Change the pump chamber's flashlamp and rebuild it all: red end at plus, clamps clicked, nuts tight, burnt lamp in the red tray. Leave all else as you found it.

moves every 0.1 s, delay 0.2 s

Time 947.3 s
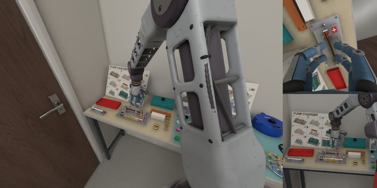C533 R492603381500600500443500418020t518482646i518518647m482519647r482482647e521485309 E482533

R492521504501491501500
R497528501
R500529500500500500500
R501523500t500501500i500498500m500498500r500502500
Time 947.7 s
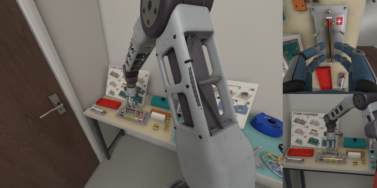C533 R486609384500600500462500407021t518482646i518518647m482519647r482482647e516489314 E482533

R501517500t500504500i500495500m500495500r500505500
R500512500i500494500m500495500
R500506500t500504500i500494500m500495500r500505500
R500502500t500504500i500494500m500495500r500505500
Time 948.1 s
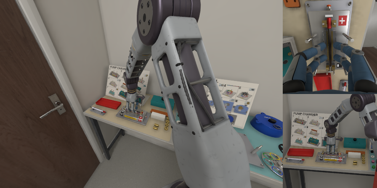C533 R486619384500600500462500407018t518483646i518516647m482517647r482483647e514493319 E482533

Rt500504501i500494500m500495500r500505500
Rt500504501i500497500m500495500r500505500
Rt500505500i500500499m500495500r500501500
Rt500503498i500494497m500496498r500505498
